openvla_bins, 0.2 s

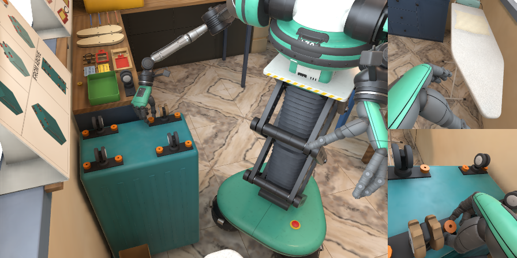R -178 -42 1278, 23 79 57, -48 60 -63, 13, tips 15 27 124, 15 66 126, 7 43 74, -10 40 66, -21 39 59. L 269 73 588, -66 68 32, -51 -71 48, 96, tips 15 12 123, 21 -106 124, 4 -106 125, -13 -107 122, -28 -104 102. Base. Camera 1568, -2 -73 -68

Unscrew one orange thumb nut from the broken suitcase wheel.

128 128 128 128 128 128 30 128 125 128 128 124 128 128 128 128 128 128 128 128 128 128 128 128 128 128 128 128 255 128 128 128 128 128 128 128 128 128 128 128 128 128 128 128 128 128 128
